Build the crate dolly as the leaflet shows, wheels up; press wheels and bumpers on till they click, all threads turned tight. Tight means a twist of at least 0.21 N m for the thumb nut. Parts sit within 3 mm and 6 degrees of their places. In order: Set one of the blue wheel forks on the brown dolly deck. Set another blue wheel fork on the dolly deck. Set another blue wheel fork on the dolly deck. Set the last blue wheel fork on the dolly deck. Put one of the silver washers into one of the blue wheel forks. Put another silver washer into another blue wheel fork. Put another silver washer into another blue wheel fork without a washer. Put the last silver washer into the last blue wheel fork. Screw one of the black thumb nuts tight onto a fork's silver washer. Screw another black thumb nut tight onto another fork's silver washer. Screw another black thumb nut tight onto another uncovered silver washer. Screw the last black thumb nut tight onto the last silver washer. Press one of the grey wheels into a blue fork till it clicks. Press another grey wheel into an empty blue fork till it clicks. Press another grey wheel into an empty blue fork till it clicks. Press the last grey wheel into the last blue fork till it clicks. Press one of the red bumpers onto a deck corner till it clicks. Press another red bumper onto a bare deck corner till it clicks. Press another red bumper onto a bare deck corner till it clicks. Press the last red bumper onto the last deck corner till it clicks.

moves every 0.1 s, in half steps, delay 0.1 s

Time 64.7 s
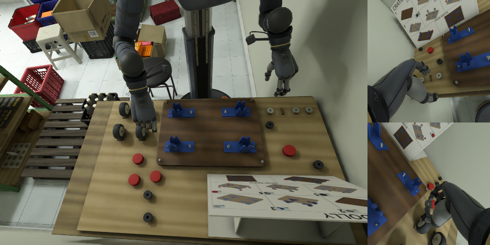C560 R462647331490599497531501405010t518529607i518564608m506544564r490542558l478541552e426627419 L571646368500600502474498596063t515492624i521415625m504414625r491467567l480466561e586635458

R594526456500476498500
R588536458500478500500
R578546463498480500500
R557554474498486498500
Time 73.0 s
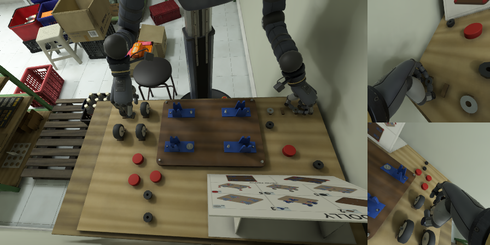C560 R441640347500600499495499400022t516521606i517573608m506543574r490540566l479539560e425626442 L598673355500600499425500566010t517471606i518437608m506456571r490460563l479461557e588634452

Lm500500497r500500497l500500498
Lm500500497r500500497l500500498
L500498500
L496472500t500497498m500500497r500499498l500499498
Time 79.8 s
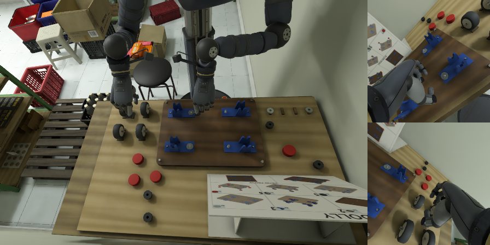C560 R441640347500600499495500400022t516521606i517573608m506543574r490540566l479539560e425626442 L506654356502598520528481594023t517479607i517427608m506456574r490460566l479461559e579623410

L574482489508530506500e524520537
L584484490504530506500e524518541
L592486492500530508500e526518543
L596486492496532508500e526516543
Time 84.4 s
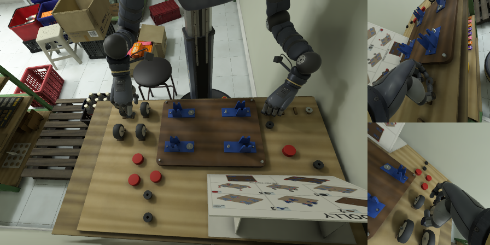C560 R441640347500600499495499400022t516521606i517573608m506543574r490540566l479539560e425626442 L573672355505600492582500557011t517473607i518437608m506456574r490460566l479461559e592633448

Lt500496499i501505498m500500497r500500497
Lm500500497r500500497l501499498
Lm500500497l500500498
Lm500500497r500500497l500500498
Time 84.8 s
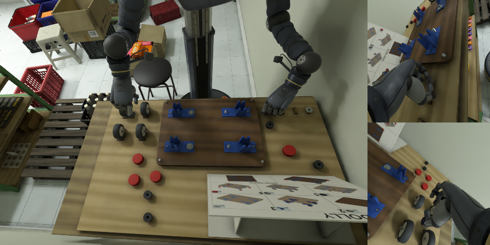C560 R441640347500600499495499400022t516521606i517573608m506543574r490540566l479539560e425626442 L573672355505600492582500557010t518472607i518437608m506456569r490460561l479460555e592633448

L500488500m500500497l500500498
L498462500
L488436501500498500500t499498498m500500498r500499499l500499499
L472422501500494500500e487502487
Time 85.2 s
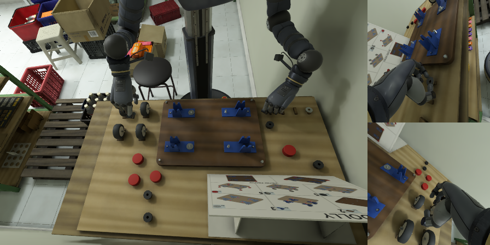C560 R441640347500600499495499400022t516521606i517573608m506543574r490540566l479539560e425626442 L572664355505600492582500558010t518472607i518437608m506456566r490460559l479460553e593633447

L450424500500490500500r499498499e487502483
L432436499500486500500e497498480
L418454500500484500500e499498480
L408470500500484500500e491498478
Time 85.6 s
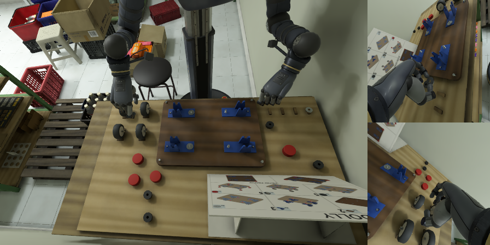C560 R441640347500600499495499400022t516521606i517573608m506543574r490540566l479539560e425626442 L558651355506600492576500565010t518472607i518437608m506456565r490458558l478459553e591633443

L404486498500482500500e493498474
L402502498500482500500e497496474
L408522500500484502500e501494474
L416540502500484502500e503494478
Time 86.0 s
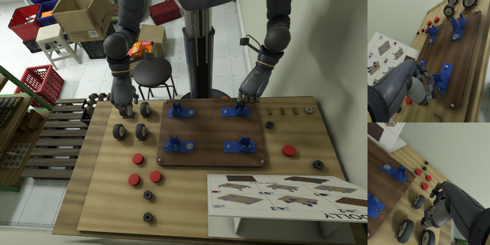C560 R441640347500600499495499400022t516521606i517573608m506543574r490540566l479539560e425626442 L537651355508599493567500575010t518472607i518437608m506456565r490458558l478459553e590632437

L438554501500488502500e499496486
L464558500498492500500t499497498e508496494
L482546501r500499499l500499499e514496495
L496522502e510498498
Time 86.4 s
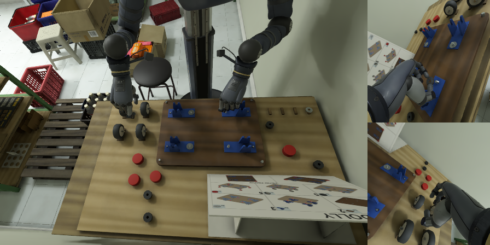C560 R441640347500600499495499400022t516521606i517573608m506543574r490540566l479539560e425626442 L527662355508599493561500579010t518471607i518437608m506456565r490458558l478459553e591631434

L500504500500500502500
hold
hold
L502500500
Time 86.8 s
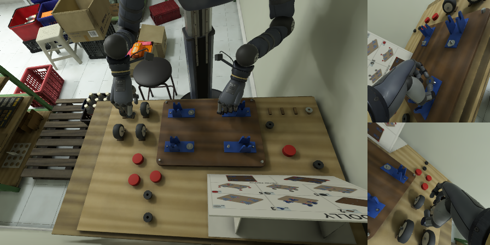C560 R441640347500600499495499400022t516521606i517573608m506543574r490540566l479539560e425626442 L527663355508599493561500579010t518471607i518437608m506456565r490458558l478458552e592631434

L502502498
L502506498
L502508498
L500510500
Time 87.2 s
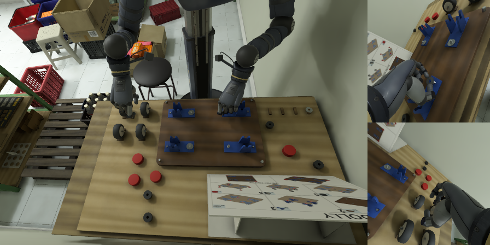C560 R441640347500600499495499400022t516521606i517573608m506543574r490540566l479539560e425626442 L528664354508599494561500579010t518471607i518437608m506456565r490458558l478458552e592631434

L500512500
L500512500
L500512500
L500510500
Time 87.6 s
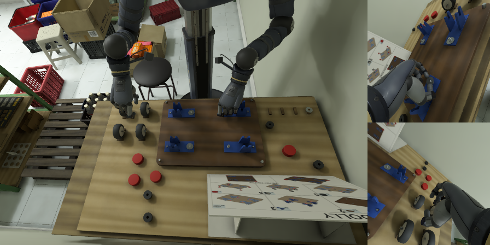C560 R441640347500600499495499400022t516521606i517573608m506543574r490540566l479539560e425626442 L528667354508599494561500579010t518471607i518437608m506456565r490458558l478458552e592631435

L500510500
L500510502
hold
L500502500
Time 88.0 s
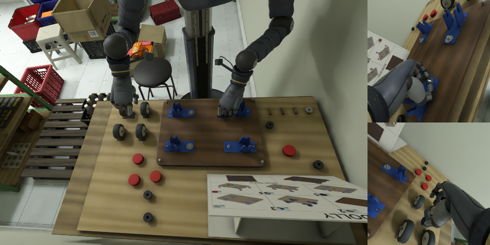C560 R441640347500600499495499400022t516521606i517573608m506543574r490540566l479539560e425626442 L528668355508599493562500579010t517471607i518437608m506456565r490458558l478458552e591631436

hold
hold
Lt500498499i501504498
L500498500t500499500i500501500
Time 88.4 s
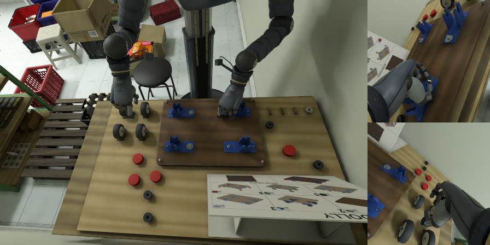C560 R441640347500600499495499400022t516521606i517573608m506543574r490540566l479539560e425626442 L528668355508600494561500579010t517471607i518437608m506456565r490458558l478458552e591631436

L500496500t500501500i500499500
L500496500t500503500i500497500
L500496500t500504501i500496500
L500490500t499508500i499491500m500500504r500500502l501502502
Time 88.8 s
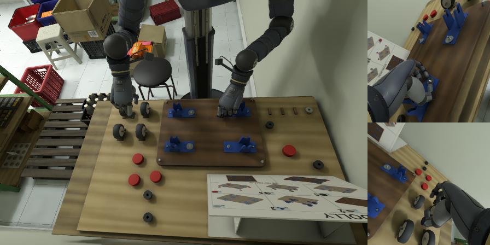C560 R441640347500600499495499400022t516521606i517573608m506543574r490540566l479539560e425626442 L528668355508599493561500579014t517474607i518434608m506456565r490458558l478458552e591631435

L502472500m500500506l500501503
L502452500t499503499i499495499m500500506r500503504l500500504
L508436500500496500500m500500505r500501503l500500503
L518430499500490500500l500500503
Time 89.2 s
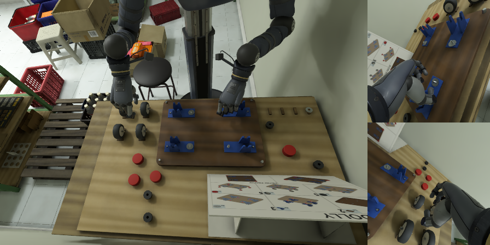C560 R441640347500600499495499400022t516521606i517573608m506543574r490540566l479539560e425626442 L529656354508599493560501580023t516479607i517427608m506456573r490459562l478460557e592631433

L540454500502480498500r500500502
L560482499502468496500m500500501r500500502
L568496499500464498500r500500502
L570498499500464498500r500500502
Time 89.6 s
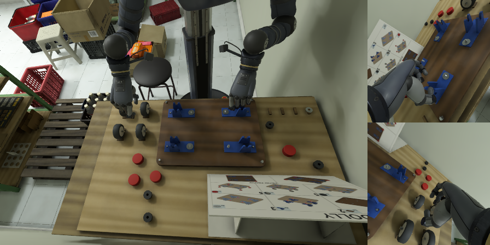C560 R441640347500600499495499400022t516521606i517573608m506543574r490540566l479539560e425626442 L540652354510599496542500591023t516479607i517427608m506456574r490459564l478460558e594631436

L568498499500464496500l501501501
L568502499502464496500
L568502499502464496500r500500501
L568502499500464496500
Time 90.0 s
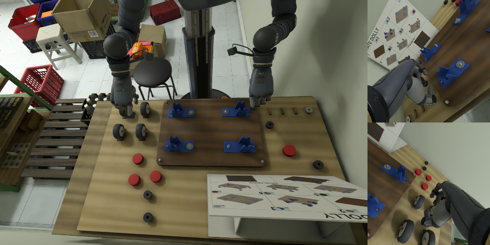C560 R441640347500600499495499400022t516521606i517573608m506543574r490540566l479539560e425626442 L555652354513599500516498599023t516479607i517427608m506456574r490459565l479460559e596631441

L568502499500466496500l500501501
L568504499500466496500
L568504497500464496500
L568504497500464498500
